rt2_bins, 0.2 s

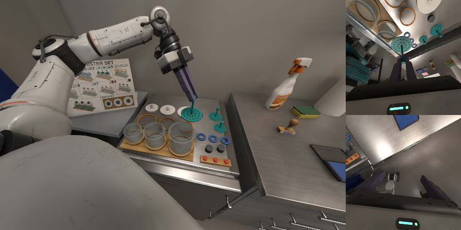R 400 -301 245, 0 0 -100, -11 -99 0, 128. L 463 231 242, 3 -57 -82, 100 4 1, 14. Base. Head 40 42. Camera 134 54 479, 57 48 -67, 64 -76 0

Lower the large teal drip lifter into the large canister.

0 128 128 128 128 128 128 0 94 125 124 128 128 96 239 128 128 128 128 128
